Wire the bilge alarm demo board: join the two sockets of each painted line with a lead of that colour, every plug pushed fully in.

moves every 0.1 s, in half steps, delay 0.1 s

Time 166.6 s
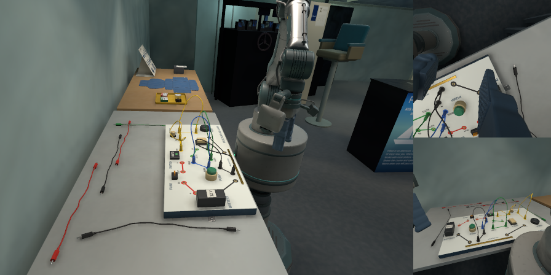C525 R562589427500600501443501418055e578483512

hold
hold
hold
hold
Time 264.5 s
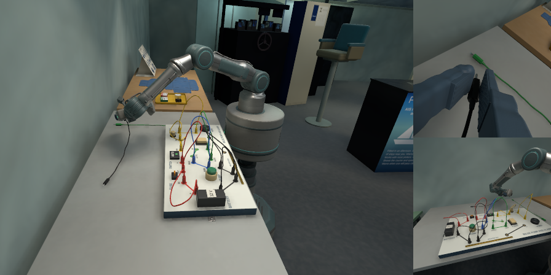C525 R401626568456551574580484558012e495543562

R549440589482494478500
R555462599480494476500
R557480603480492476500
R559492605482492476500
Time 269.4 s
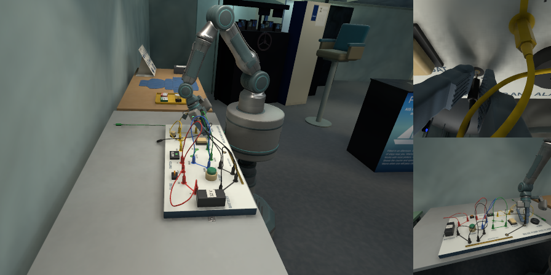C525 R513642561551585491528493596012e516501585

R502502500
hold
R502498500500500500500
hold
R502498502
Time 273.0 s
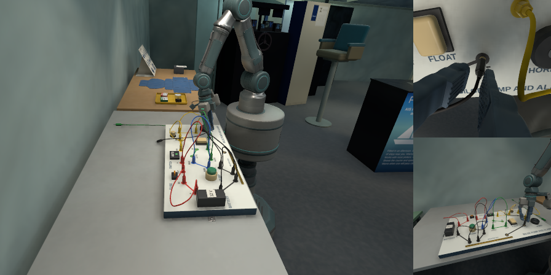C525 R515636559526596493529499596018e535489589

R504498502500502500482
hold
R502498500
hold
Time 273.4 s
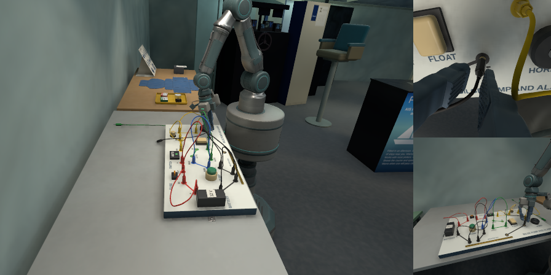C525 R515636559525596493529499596012e535489589

hold
R502504500
R502512500
R502518500
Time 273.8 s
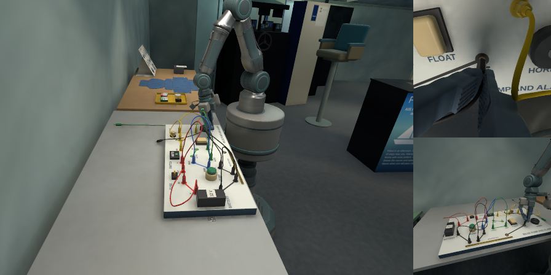C525 R515636559525596493529499596002e535489589

R502518498
R502520498
R502522498
R504520500
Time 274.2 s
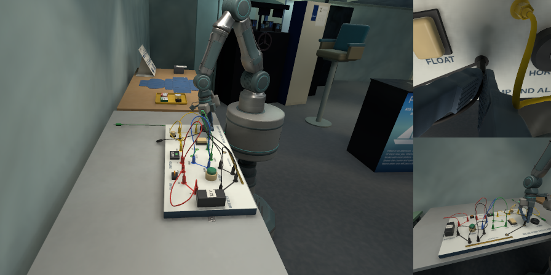C525 R515638559525597493529499596002e533490588

R504520500
hold
hold
R502510500
R502502500498498500518
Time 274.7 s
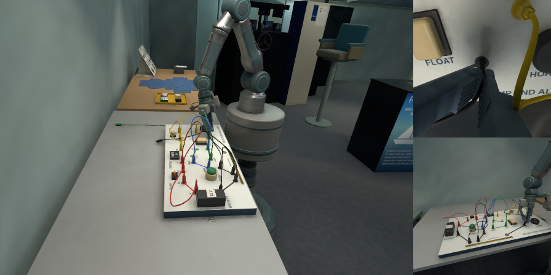C525 R515638559525597493529499596002e533490587

R502500500
hold
hold
R502500502500500500500
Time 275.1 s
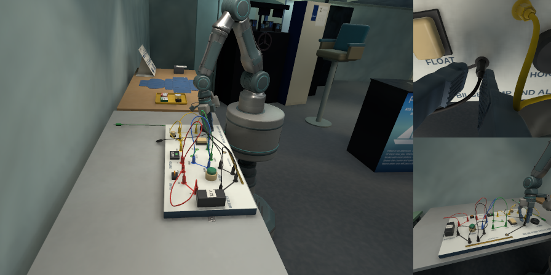C525 R515638559525596493528500596020e533490588

hold
R500496502500502502500
R490476504496504506500
R476446508492508512500
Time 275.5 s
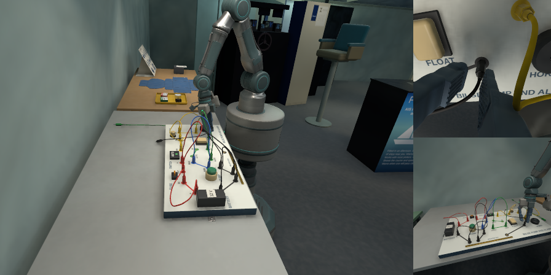C525 R514637559524597493529500596020e533490588

R468414508486508522500
R464392506482508528535
R468382500482508530500
R470382496482510528500
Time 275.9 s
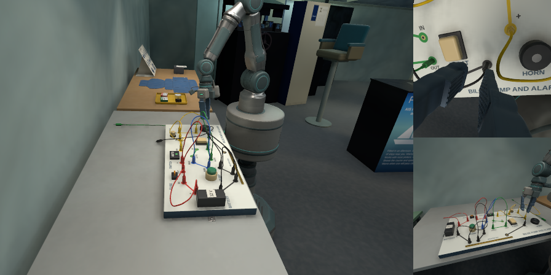C525 R507618560507598481534516593020e549481601

R474384494482526516500
R476392494482544502500
R474416494486552488500
R472442492488552478500
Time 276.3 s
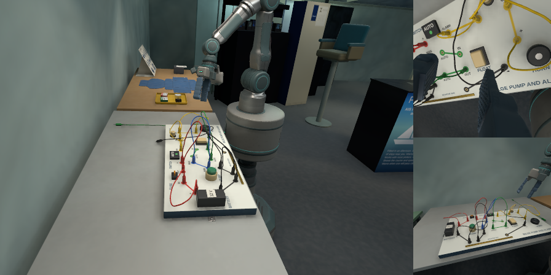C525 R501595559492595469552530580055e571477615

R470470490492550472500
R470490492496550468500
R470502492500548464500
R470508490500546464500
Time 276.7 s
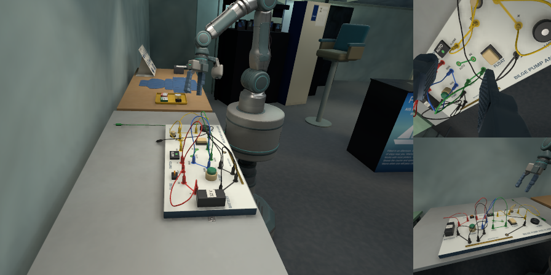C525 R494590557500594466583518552055e568477614

R470510490502546464500
R470510490504546464472
R468510490504546464500
R468508490504546464500
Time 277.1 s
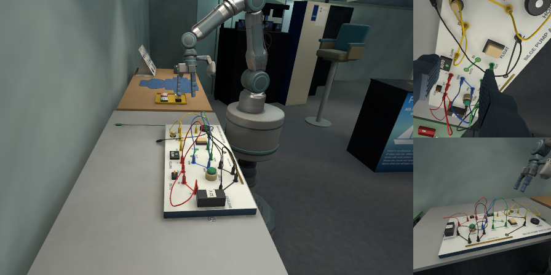C525 R487592555515593466598492520043e553479608

R468506490506544464500
R468504490506544464500
R466504488508544464500
R466504488510544464500
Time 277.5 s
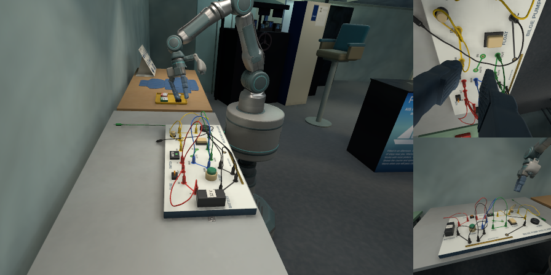C525 R480594552528589464593465486027e539484603

R466506488512544462500
R468506490512542462500
R466510490514542462500
R468514490516540460500
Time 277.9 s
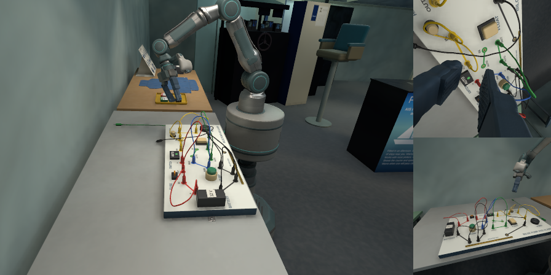C525 R472596549541583461570444455027e525491600

R470520490518538460500
R470526490520536460500
R472534492520534458500
R472542492522534458500
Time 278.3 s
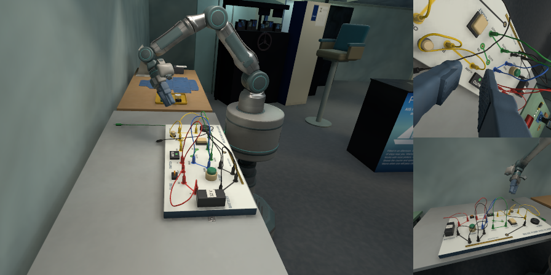C525 R464601547554574460535437431027e510502597

R474554492524532458500
R478562492527528456500
R480572492527526456500
R480578494529524456500
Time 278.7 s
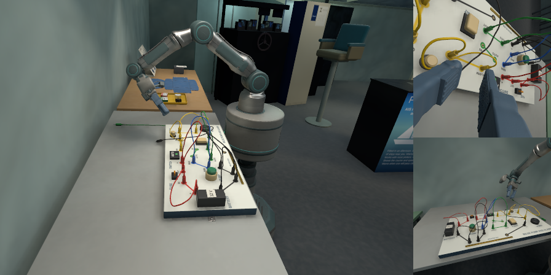C525 R459613545567562459498446416027e495519594

R482582496531524456500
R484586496532522458500
R486586496532518462500
R488580496528516468500
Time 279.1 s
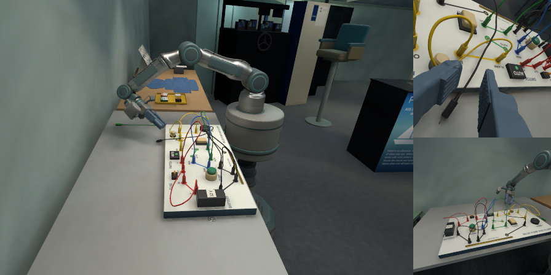C525 R454632544578548460470473409027e481544591

R494566498516510482500
R498546500506504494500
R500522500
R502506500
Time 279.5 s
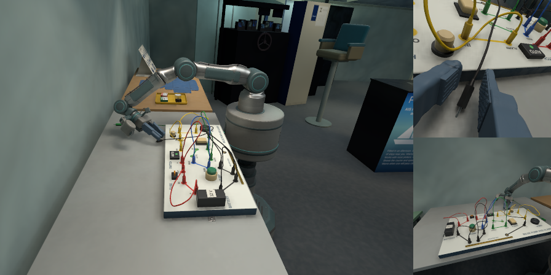C525 R452645543582542461462487408027e477564590

hold
hold
hold
hold
R502476502496496506500
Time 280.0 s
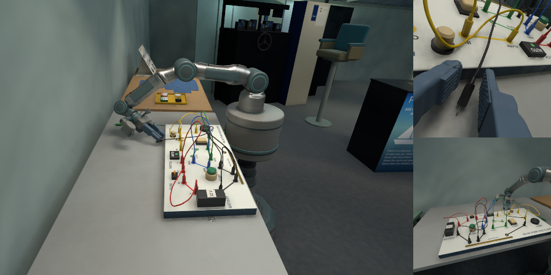C525 R452645543582542460462487408027e476565590

R502456502492492514500
R502446502486482526500
R502450504478470536500
R500454504476464540500
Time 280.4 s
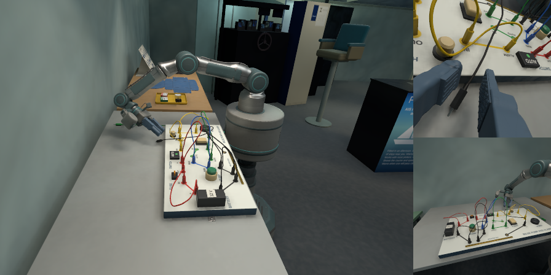C525 R452637543579550464474475407027e478556589

R500458504476460540497
R500460504476458540500
R502460504476458538500
R502462506478456536500
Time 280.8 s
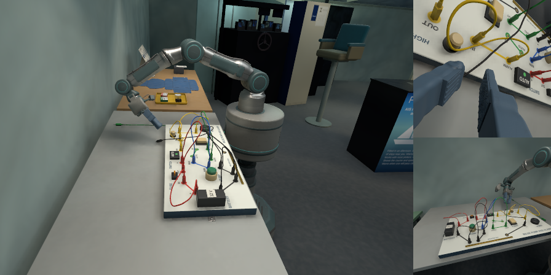C525 R452629544570567476512455412024e484540586

R500464506480454534500
R500466506482452532500
R502466506482450530500
R502466510482450528500
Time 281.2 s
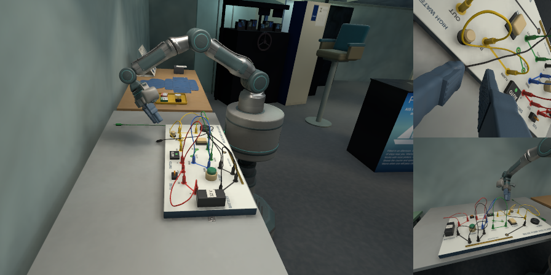C525 R451622545558580487552451430024e492527584

R504472512484448526500
R506490516488446522500
R508510518490444518500
R506524514490442514500
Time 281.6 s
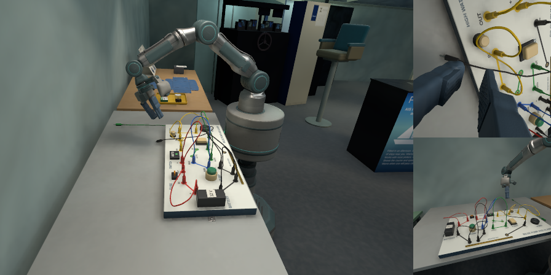C525 R452619547546589498582456463024e499518583

R504530510490440512500
R502532506492440512500
R502532506494440510500
R500530506494440508500
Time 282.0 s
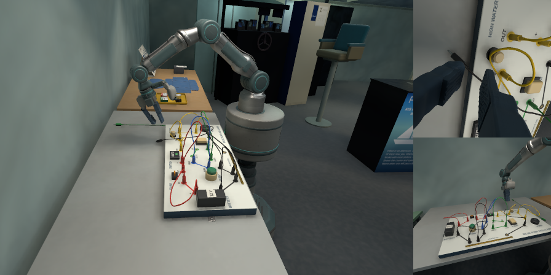C525 R452626549537592510593463506024e502517580

R500532504494440506500
R500534504496440504500
R500536504496440502500
R500536504496440502500
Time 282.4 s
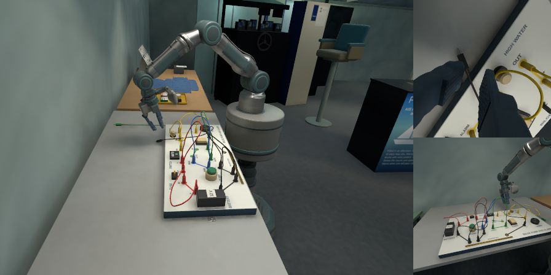C525 R452634550527594520581466548024e503518576

R498536504498440500500
R500536504500444498500
R500538502500452498500
R502540502500470498500
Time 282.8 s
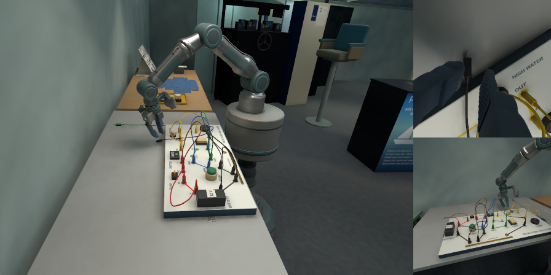C525 R451642550518594528553467578024e503520572

R502538502502488496500
R502524502
hold
hold
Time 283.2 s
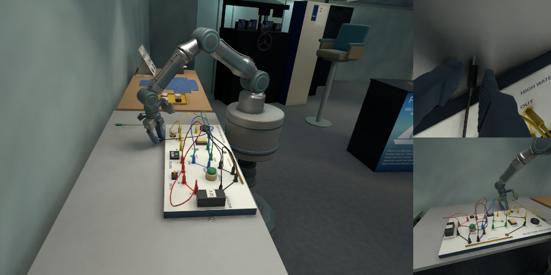C525 R451649550517594531545465582024e501525569

hold
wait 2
R502500500500500500494
R502504500498498500500
R502508498498496500500
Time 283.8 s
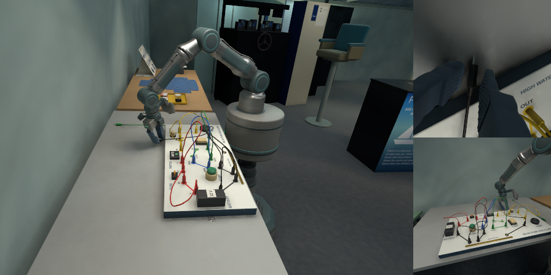C525 R451649550517594531545465582024e501525569

R502508500
R502508500
R502508500
R502506500
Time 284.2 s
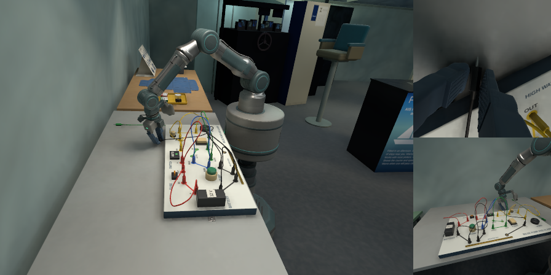C525 R451652550517594530544465583018e500527569

R502504502
R502502502
R502504502
R502506500
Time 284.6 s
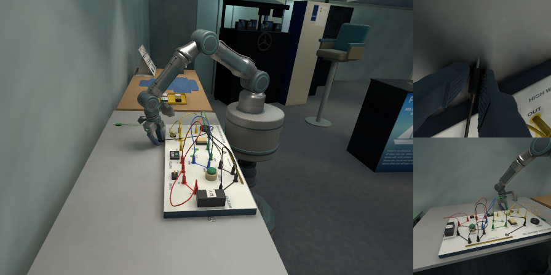C525 R451653550517594530544465583018e500528568

R502508502
R502496502
hold
R502498502
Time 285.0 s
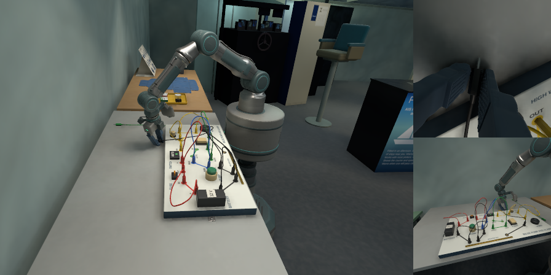C525 R451654550517594530544466583018e500528568

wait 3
R504500502
R504502502500500500495
R504506504
R504508504502500500492
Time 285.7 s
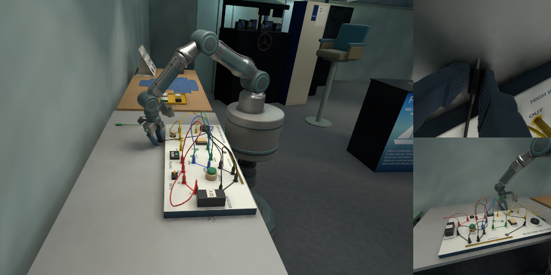C525 R451654550516594530544466583018e500528568

R502504502500500500494
hold
hold
R502506502500498500504
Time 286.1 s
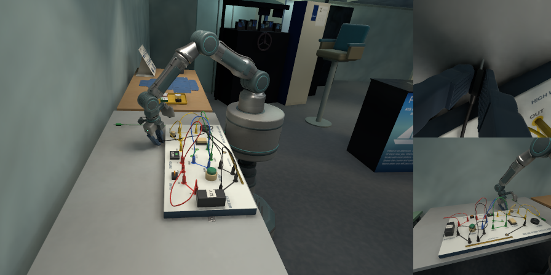C525 R451654550517594530544466583013e499528568

hold
R502506502500500500500
hold
hold
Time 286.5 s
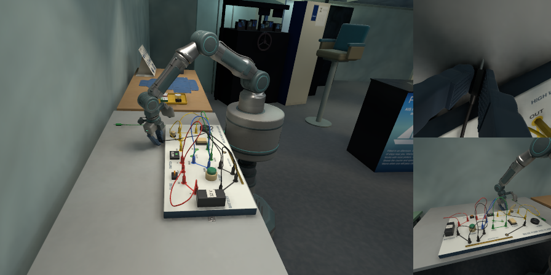C525 R451654550517594531543465583013e499529568

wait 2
R498482504
R488460504500498500500
R460444510500494500500
R430450513500492500500
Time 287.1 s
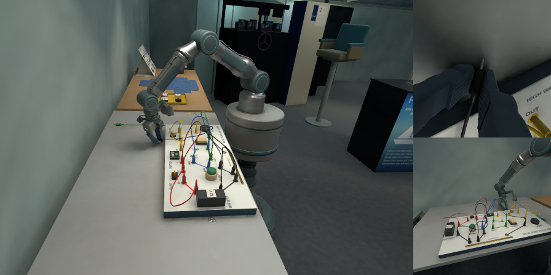C525 R449651550517594531543465583013e500527569

R410472517500490500500
R404498519500488502500
R418522515500488502500
R440536511500490502500
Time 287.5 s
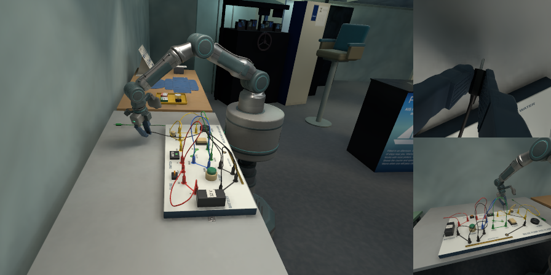C525 R432645553515594532537465586013e494534572

R464540508
R484532506
R496516502
R500502500500498502510
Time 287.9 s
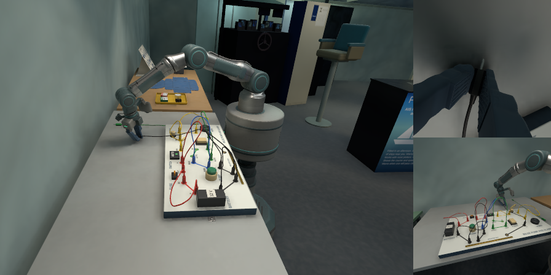C525 R422653555513594532533465588013e488545572

R502498500500498502507
R504498502500500500500
hold
R502500500
